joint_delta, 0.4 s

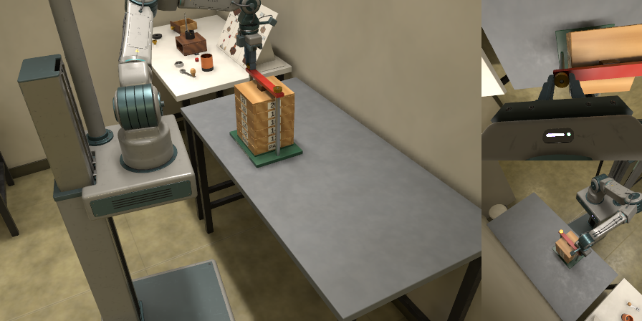R joints -83 60 -77 91 60 78 172, 483 354 289, 0 0 -100, 12 -99 0, 29. Torso joints 596. Base. Camera 58 -1076 950, 20 78 -59, 96 -28 -5

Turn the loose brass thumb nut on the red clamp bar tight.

R500499500500499500503511 B500500500
